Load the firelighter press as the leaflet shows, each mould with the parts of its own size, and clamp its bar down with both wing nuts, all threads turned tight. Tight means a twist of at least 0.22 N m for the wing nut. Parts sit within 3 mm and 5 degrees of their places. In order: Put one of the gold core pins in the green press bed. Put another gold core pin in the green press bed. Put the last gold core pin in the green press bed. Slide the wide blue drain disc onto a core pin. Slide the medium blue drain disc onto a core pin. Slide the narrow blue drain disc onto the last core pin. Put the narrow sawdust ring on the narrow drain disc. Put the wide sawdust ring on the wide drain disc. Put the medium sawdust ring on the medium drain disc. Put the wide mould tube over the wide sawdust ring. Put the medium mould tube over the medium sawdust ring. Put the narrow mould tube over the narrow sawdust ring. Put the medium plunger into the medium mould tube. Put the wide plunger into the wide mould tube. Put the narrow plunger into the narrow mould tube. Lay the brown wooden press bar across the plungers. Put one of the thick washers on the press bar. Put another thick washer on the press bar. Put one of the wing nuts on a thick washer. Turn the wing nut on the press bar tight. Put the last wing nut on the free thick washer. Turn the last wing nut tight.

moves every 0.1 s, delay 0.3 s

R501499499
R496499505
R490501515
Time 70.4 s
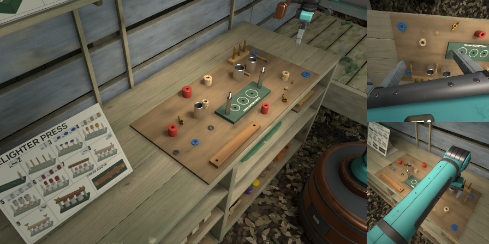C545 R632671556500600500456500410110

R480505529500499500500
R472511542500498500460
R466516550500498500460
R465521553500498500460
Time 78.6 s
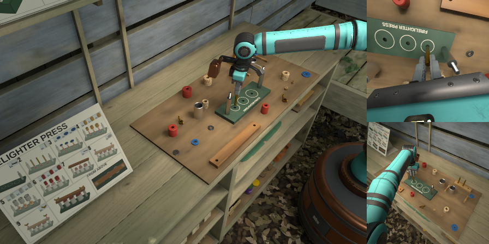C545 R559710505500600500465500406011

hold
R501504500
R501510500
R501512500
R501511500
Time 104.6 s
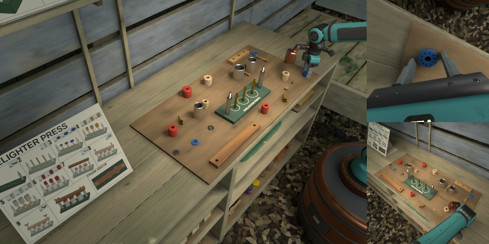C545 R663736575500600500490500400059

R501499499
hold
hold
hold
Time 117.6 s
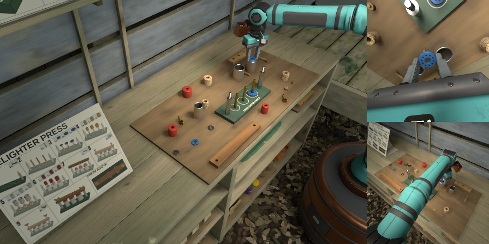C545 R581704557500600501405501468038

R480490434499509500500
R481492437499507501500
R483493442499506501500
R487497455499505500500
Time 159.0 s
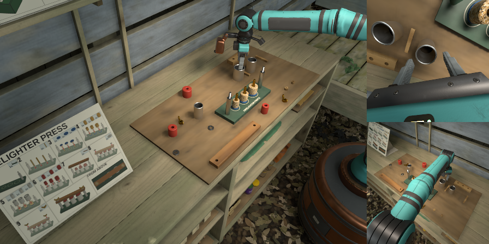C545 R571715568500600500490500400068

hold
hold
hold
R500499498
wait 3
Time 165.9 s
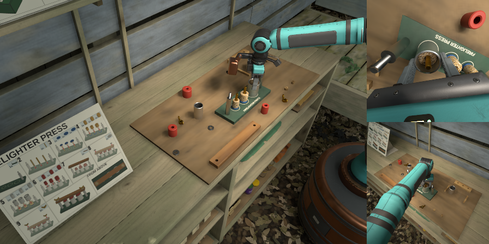C545 R583720531500600500490500400055

hold
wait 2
R501487499
R501475500
R501458503500502501500
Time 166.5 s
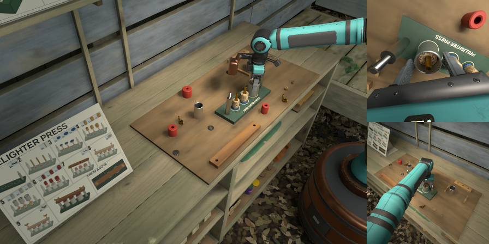C545 R583720531500600500490500400068

R502450509500505500500
R504454526500510500500
R507467543500515500493
R509484557500519500500
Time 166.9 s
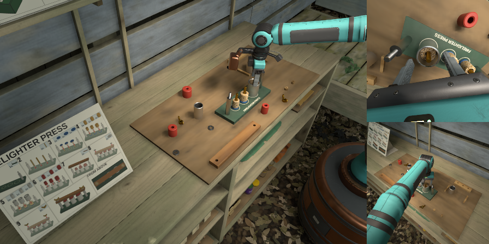C545 R583709532500600500488500401068

R510497563500521500500
R510507565500522500500
R510513564501522500500
R510519563501522500500
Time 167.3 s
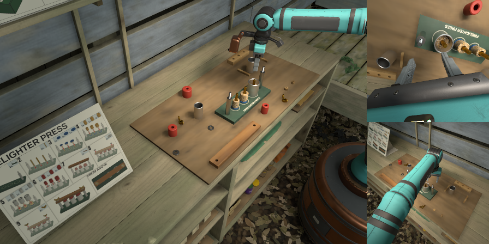C545 R585702548500600500469500405061

R510521561501521500500
R509523557501519500500
R508523550501516500500
R506520538501512500500
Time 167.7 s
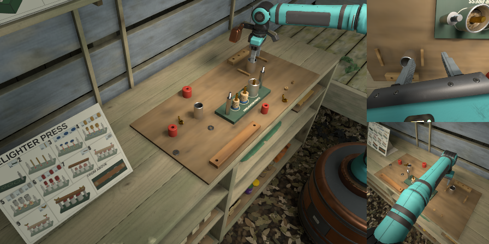C545 R588707570500600499446499416061

R505514526501508500500
R503508514
hold
hold
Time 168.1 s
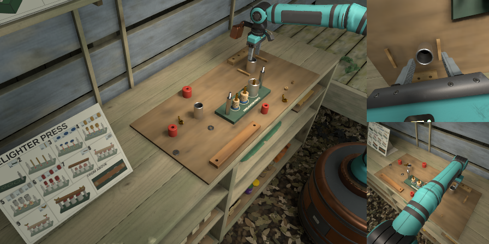C545 R591714584500600500433500426061

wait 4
R500498498
hold
hold
R500499499
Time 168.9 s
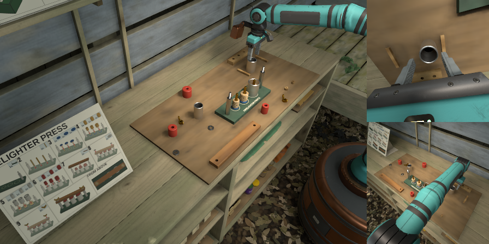C545 R591715586500600500432500427061

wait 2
R500506498
R500512498
R500517498
R501518499
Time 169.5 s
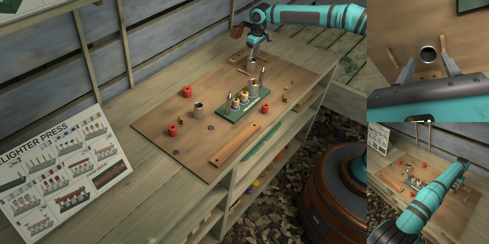C545 R590716586500600500432500427061

R501516499
R501514499
hold
hold
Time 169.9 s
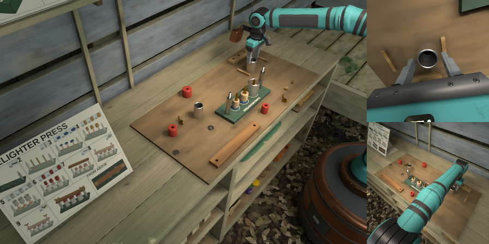C545 R590723586500600500432500427061

hold
R500499499500500500477
hold
hold
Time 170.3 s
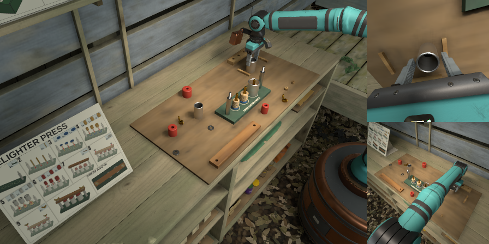C545 R590724586500600500432500427061

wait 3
R500489498500502500500
R499478495500503500500
R496465483500507500500
R492459469500511500500
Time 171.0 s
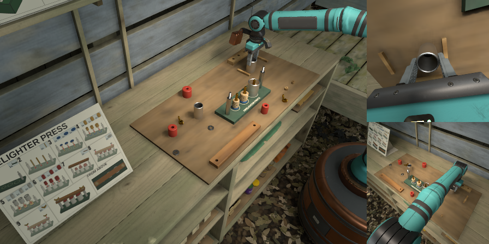C545 R590724585500600500432500427047

R488458457500515500500
R487462450500517500500
R485468445500519500500
R484471443500520500500
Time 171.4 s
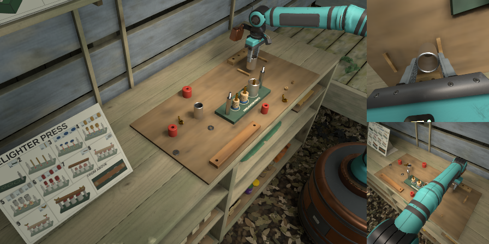C545 R588714579500600500426500433047

R483474441500520500500
R483476441500520500500
R483479440500520500500
R484482440499520500500
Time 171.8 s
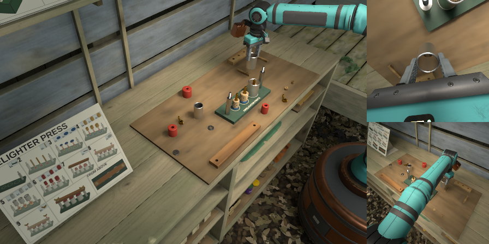C545 R583703561500600501413501451047

R483485439499520500500
R483488439499519501500
R484492442500516500500
R486497448500514500500
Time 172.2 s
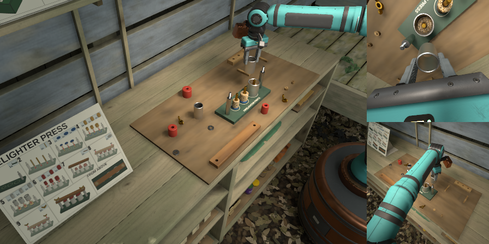C545 R577697541500600501404501473047

R489500460499510500500
R493502472499507500500
R497501485
hold
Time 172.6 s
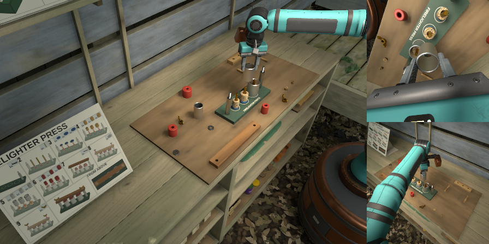C545 R571695522500600501400500492047

hold
hold
hold
hold
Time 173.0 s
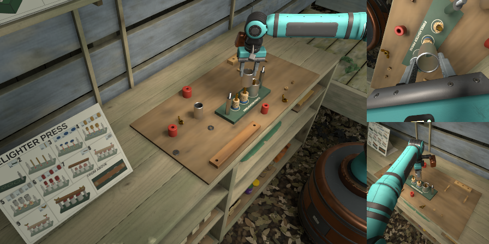C545 R570695517500600500400500497047

hold
R502499501
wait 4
R501508500
R501518500
R501527500
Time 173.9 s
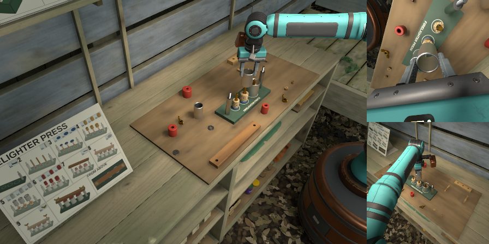C545 R570696517500600500400500497047

R501530500
R501528500
R501524500
R501524500
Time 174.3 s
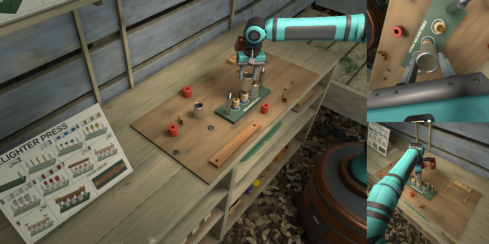C545 R570703517501600500400501497047

R501526500
R501525500
R501520500
R501514500
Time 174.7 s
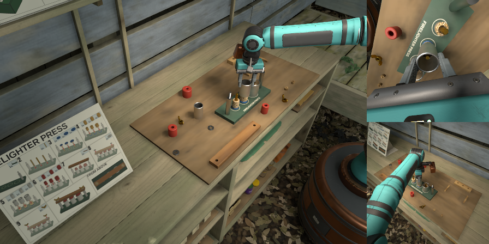C545 R570713517501600500400501497047

R501510500
R501507500
hold
R501500500
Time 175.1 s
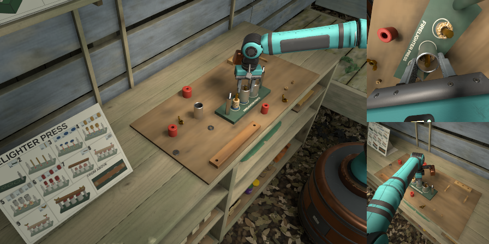C545 R570719517500600500400500497047

hold
hold
R501500500500500500514
hold
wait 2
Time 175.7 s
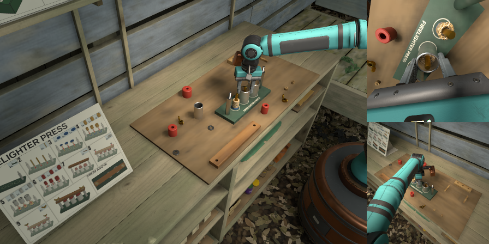C545 R570720517500600500400500497047

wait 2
R501486500
R501473500
R500454500
R497445498
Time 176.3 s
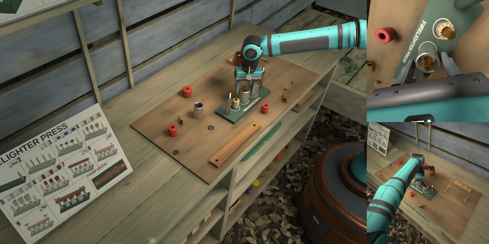C545 R570720517500600500400500497061

R480452491500501500500
R461470483500503500493
R445492477500504500500
R438506474500504500500
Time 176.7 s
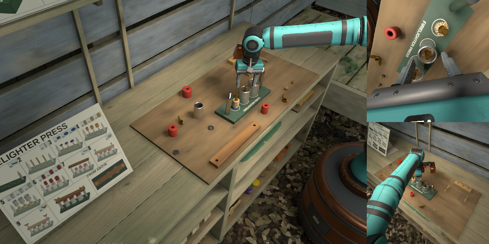C545 R569706517500600500400500497061

R437514473500504500500
R438518473500505500500
R439521473499505501500
R440522474499505501500
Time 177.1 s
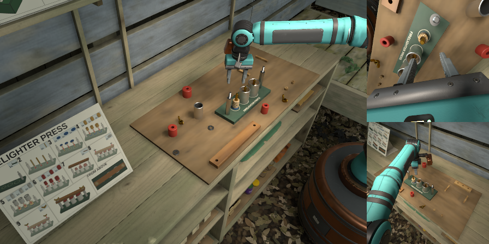C545 R551702510500600501400500501054

R443521476499504501500
R448520479500503500500
R460516483500502500500
R472511488500502501500
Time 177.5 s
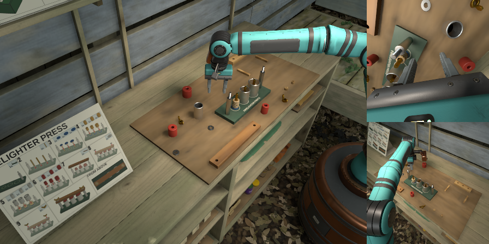C545 R530710501500600500400500507054

R486505494
R494501497
hold
hold
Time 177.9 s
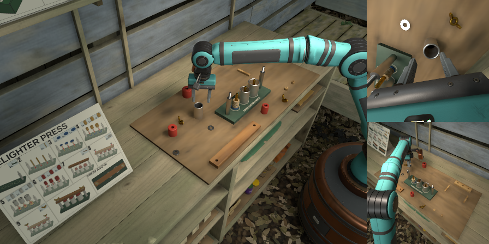C545 R516715495500600501400500510054

hold
hold
R502505500
R502511500
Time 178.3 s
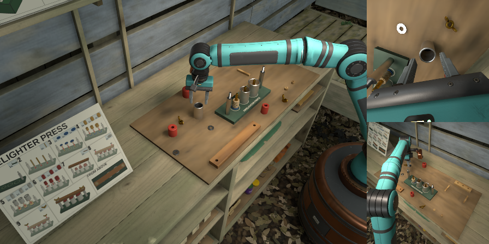C545 R516716495500600500400500510054

R502516500
R501517500
R501515500
R502513500
R501508501
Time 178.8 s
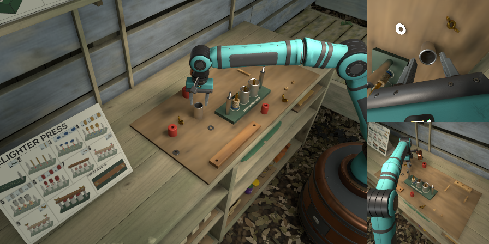C545 R516720495500600500400500510054

hold
hold
R502499500500500500477
R502498500
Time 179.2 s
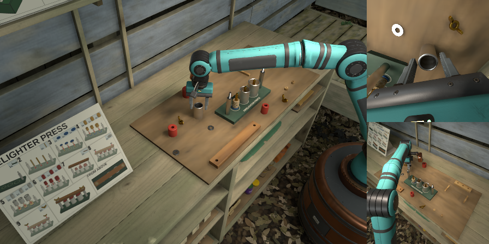C545 R516724495500600500400500510054

hold
hold
hold
hold
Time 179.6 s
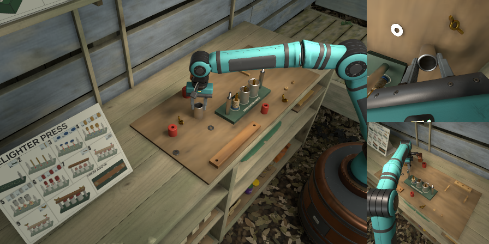C545 R516725495500600500400500510041

hold
R501487500
R501473500
R502455501
R505442502500501500500
R514436504500502500500
R524436506500503500500
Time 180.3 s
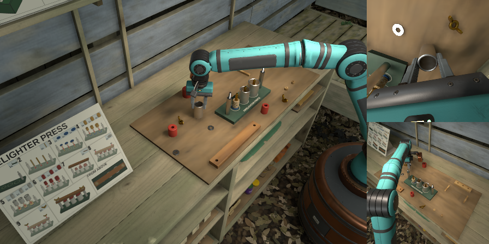C545 R516720495500600500400500510041

R536442509500504500500
R545448511500504500500
R554458513500504500500
R559467515500504500500
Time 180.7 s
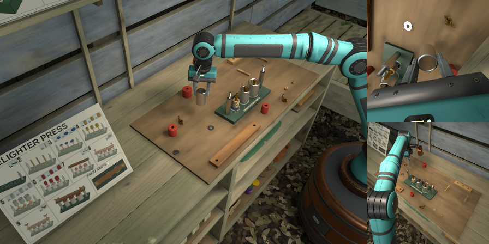C545 R521700496500600501401500512041

R564480516500504500500
R564493516500504499500
R557510515500504499500
R546523512500503500500
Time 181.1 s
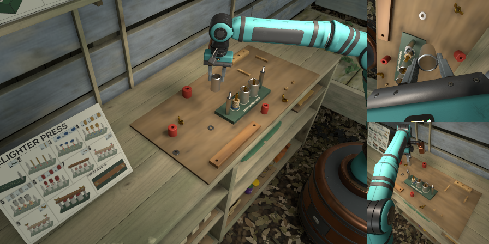C545 R541686501499600500402499518041

R530528508500503500500
R516524504
R507514501
R503506500
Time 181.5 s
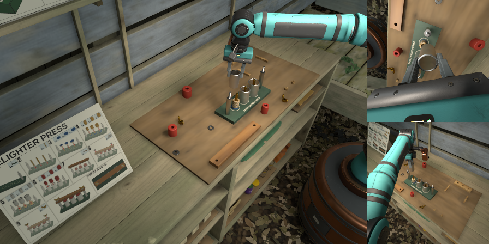C545 R556690505500600500402500521041

R502501500
hold
hold
R501508500
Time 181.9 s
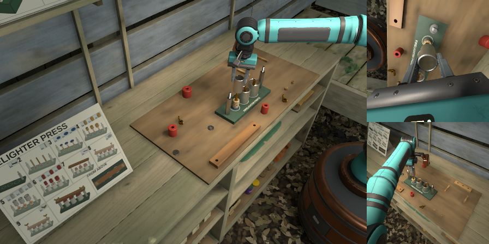C545 R559695505500600500403500523041

R501518500
R501528500
R501531500
R501528500
R501524500
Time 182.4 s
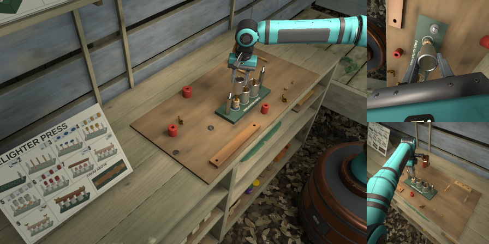C545 R559699505500600500403500523041

R501524500
R502526500
R502525500
R501520500
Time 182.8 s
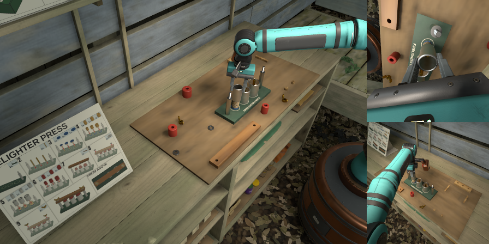C545 R559710505500600500403500523041

R501515500
R501510500
R501506501
hold
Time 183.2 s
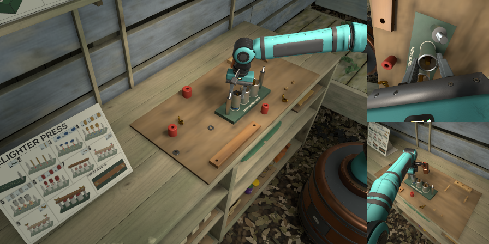C545 R559718505500600500403500523041

hold
R501499500
hold
hold
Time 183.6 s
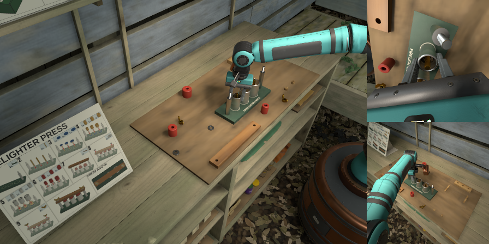C545 R559720505500600500403500523041

R501499500500500500513
hold
hold
hold
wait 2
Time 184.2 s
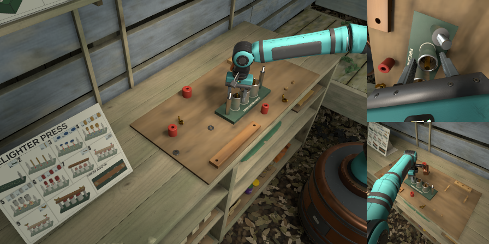C545 R559720505500600500403500523054

R502488500
R501476500
R500458499
R496447498
R485445492500501500500
R472451485500502500500
R459465477
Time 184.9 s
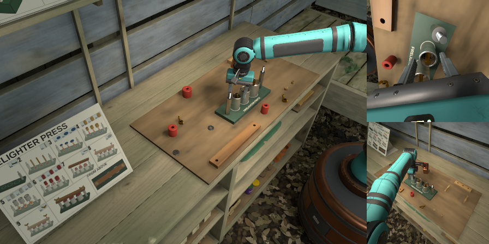C545 R559712505500600500403500523054

R450478473500503500497
R445492470
R443501469499503500500
R443509468499503500500
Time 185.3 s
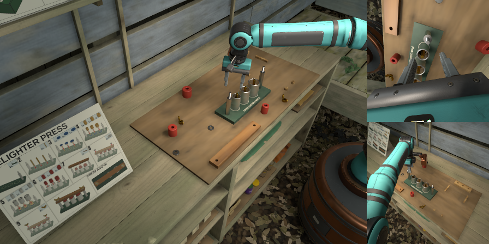C545 R549696500500600501403500524053

R443514469499503500500
R444518470500503500500
R445521471500503501500
R447524471500503501500
